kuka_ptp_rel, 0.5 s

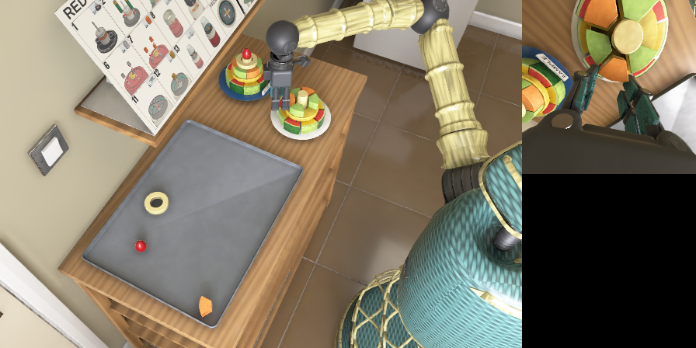R joints 139 64 60 109 -66 -98 24, 634 -390 956, -1 -1 -100, -28 96 -1, 43. Torso joints 379. Camera 481 570 2036, 11 -53 -84, -97 -22 1

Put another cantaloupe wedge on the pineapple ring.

PTP_REL {A1 -0.55, A2 0.37, A3 -0.77, A4 0.80, A5 -0.73, A6 1.23, A7 0.14}
GRIP(58.0)
